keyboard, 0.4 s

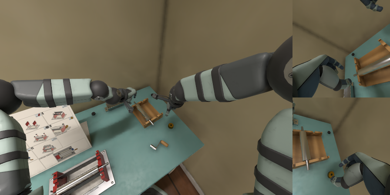R 116 458 341, -18 97 -16, 42 22 88, 21, tips 13 16 104, 12 63 105, 5 37 62, -8 34 55. L -81 457 426, -2 97 25, -49 21 -85, 20, tips 13 -17 104, 13 -62 105, 5 -37 62, -8 -34 55. Base. Camera 1480, 0 72 70, 100 0 0

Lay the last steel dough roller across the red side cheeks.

R> a1 r1 s1 x1 L> a1 r1 s1 x1 B 6 -2 -0.6
